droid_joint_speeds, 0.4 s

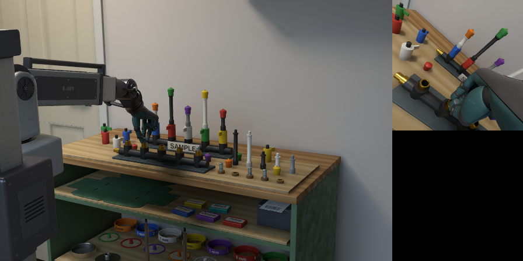R joints 6 81 62 -4 -43 6, 699 -67 932, 3 -2 -100, 98 -18 3, 4, tips 15 37 122, 23 57 122, 6 56 123, -8 29 64, -17 31 56. Torso joints 711. Base. Camera -946 -863 1384, 92 33 -23, 34 -94 -1

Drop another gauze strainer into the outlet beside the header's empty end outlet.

[0.00, 0.01, 0.001, 0.00, -0.01, 0.00, 0.94, 0.002, -0.023, 0.007, 0.002, 0.011, 0.002, 0.000, 0.018, 0.007, 0.001, -0.001, 0.003, 0.000, 0.000, 0.000, 0.000, 0.000, 0.000, 0.000]
